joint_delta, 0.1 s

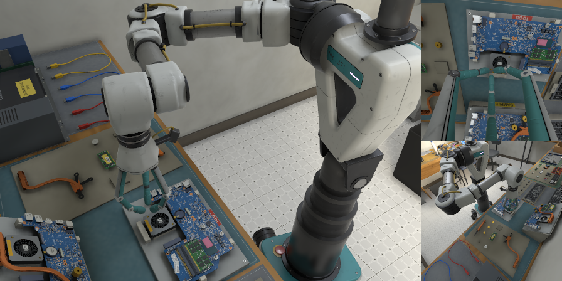R joints 88 28 -82 121 86 -98 13, 498 -2 66, 1 0 -100, 19 98 0, 12, tips 0 -13 199, 11 5 199, -10 5 200. Torso joints 269. Base. Camera 492 487 694, -20 -71 -68, -96 28 0

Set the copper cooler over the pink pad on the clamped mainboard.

R503538507411497506303508t500497500i503502500m496503500
